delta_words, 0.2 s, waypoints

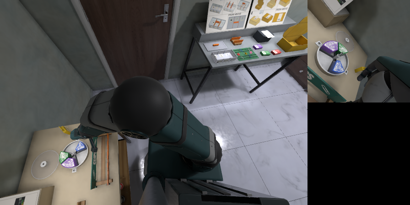R -362 653 147, -3 98 21, -100 -1 -9, 36, tips 15 12 124, 15 82 126, 6 44 74. Base. Head 2 62. Camera 804, 0 88 47, 100 0 0

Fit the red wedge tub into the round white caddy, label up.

R right 0 tipaway 0 open 1t500500500i500500500m500500500 B449498546
